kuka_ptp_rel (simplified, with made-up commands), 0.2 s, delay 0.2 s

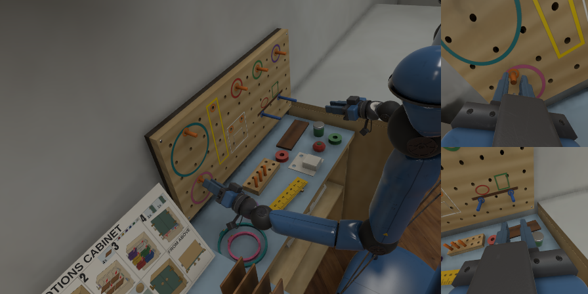R joints 5 -36 138 -6 -25 7, 428 -258 229, 96 -13 -23, -14 -99 -1, 25. L joints 14 -1 94 97 -21 -140, 639 277 204, 99 -11 9, -2 -72 -69, 25. Torso joints 664. Base. Camera 36 819 1016, 53 -56 -64, -80 -57 -17

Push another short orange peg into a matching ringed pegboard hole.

R: PTP_REL {A1 -0.09, A2 -0.06, A3 0.05, A4 -0.20, A5 0.02, A6 0.19}
L: PTP_REL {A1 2.12, A2 -2.42, A3 5.21, A4 -17.93, A5 -7.91, A6 18.99}
SET_base({forward -0.3, left 0.0, turn_left 0.02})
